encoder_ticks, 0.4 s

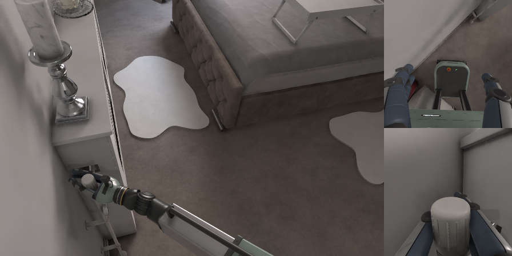R joints 9 72 198 -48 27 135, 871 -221 774, 98 18 2, 18 -98 0, 8, tips 0 -6 154, 12 20 157, -12 18 157. L joints -13 116 65 0 -115 103, 479 74 926, 1 0 -100, 0 -100 0, 126, tips 0 75 145, 12 -74 147, -12 -74 147. Torso joints 452. Camera 347 34 1612, 28 -59 -76, -88 -47 5
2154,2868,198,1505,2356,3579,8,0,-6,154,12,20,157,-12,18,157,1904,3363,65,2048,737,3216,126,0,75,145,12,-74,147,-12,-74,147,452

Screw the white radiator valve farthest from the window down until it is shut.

2226,2884,240,1177,2634,3856,0,0,54,114,12,-22,145,-12,-17,146,1904,3363,65,2048,737,3216,126,0,75,145,12,-74,147,-12,-74,147,452
